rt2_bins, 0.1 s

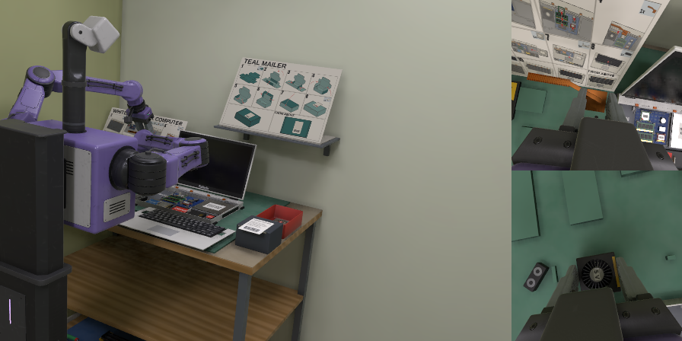R 502 197 880, 0 50 -87, 100 0 1, 63. L 669 221 1051, 50 0 -87, 1 -100 0, 34. Base. Camera -1002 -1055 1486, 88 40 -26, 44 -89 10

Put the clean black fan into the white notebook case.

0 140 116 128 128 128 128 112 128 128 128 128 128 128 252 128 128 128
